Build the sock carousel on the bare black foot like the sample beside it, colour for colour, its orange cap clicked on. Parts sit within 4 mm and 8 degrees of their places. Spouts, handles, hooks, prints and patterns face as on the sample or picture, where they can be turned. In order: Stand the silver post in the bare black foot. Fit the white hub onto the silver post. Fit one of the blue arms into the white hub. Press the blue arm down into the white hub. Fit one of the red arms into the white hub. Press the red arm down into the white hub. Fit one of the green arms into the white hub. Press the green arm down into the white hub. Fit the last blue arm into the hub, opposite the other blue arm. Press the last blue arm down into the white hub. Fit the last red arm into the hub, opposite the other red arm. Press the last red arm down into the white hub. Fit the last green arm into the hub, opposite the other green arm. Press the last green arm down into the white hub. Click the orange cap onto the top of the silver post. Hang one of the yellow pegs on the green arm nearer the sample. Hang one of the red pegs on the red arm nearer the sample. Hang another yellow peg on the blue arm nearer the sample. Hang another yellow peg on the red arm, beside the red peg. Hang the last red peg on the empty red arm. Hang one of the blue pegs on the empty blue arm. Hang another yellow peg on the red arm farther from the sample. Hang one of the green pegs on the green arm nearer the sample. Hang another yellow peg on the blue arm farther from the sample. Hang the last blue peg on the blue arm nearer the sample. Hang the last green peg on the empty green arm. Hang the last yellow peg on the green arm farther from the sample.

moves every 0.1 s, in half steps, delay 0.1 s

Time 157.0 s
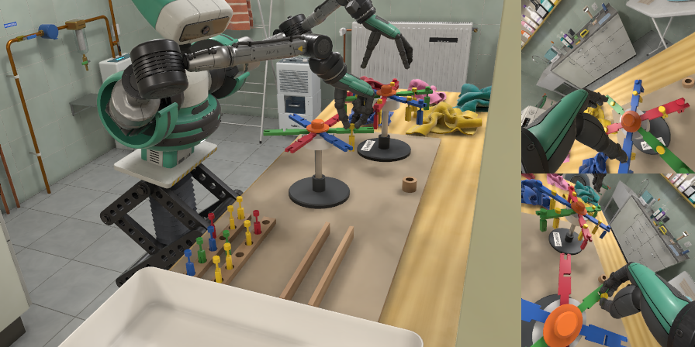C526 R545609531497600502594502533007t515534624i524555625m506557625r490541561l479540555e447558486 L580593601500600500403500525096t515512623i521394624m504394625r487393622l472396602e524582676

R500506510
R501504504
R500502500
hold
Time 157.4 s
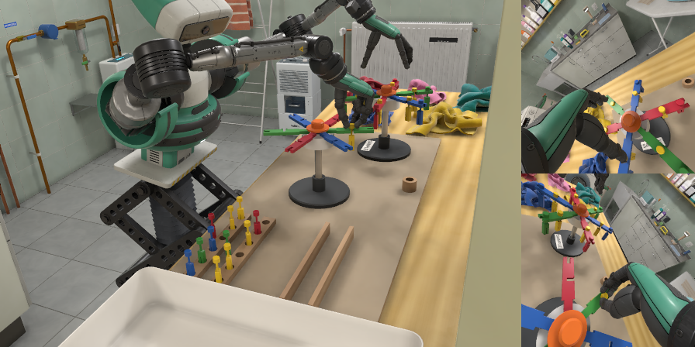C526 R545610533497600502594502533007t515534624i524555625m506557625r490541561l479540555e448559486 L580593601500600500403500525096t515512623i521394624m504394625r487393622l472396602e524582676

hold
hold
Rt500502500i500499500
Rt499500500i500499500m500499500
Rt500499500i500501500m500501500
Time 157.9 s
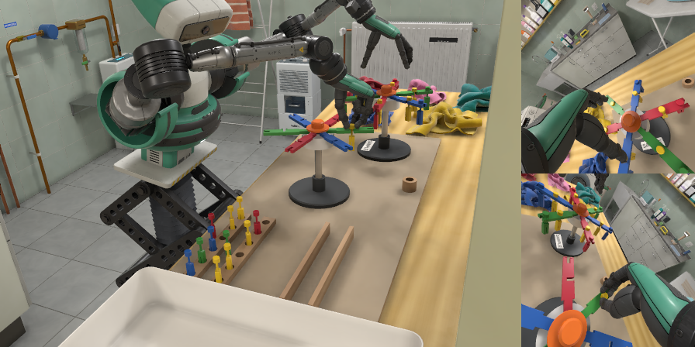C526 R545610533497600502594502533007t515534624i524556626m506557625r490541561l479540555e448559486 L580593601500600500403500525096t515512623i521394624m504394625r487393622l472396602e524582676

Rt500498500i500502500m500502500
Rt500498500i500503500m500503500
Rt500497500i500503500m500503500
Rt500497500i500507500m500506500r500500502l500500502
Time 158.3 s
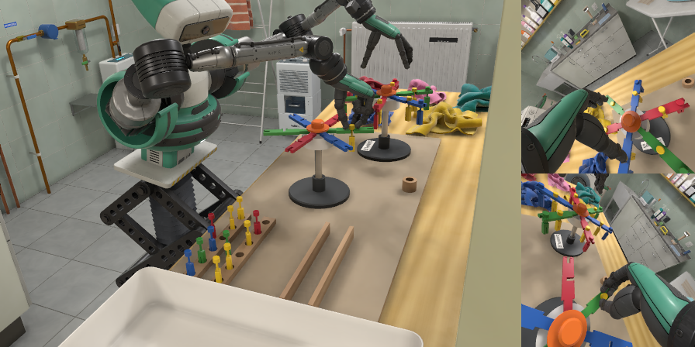C526 R545610533497600502594502533012t515531624i524558625m506559625r490541561l479540555e448559486 L580593601500600500403500525096t515512623i521394624m504394625r487393622l472396602e524582676

hold
Ri500505500r500500502
Rr500500502l500500502
R500490500
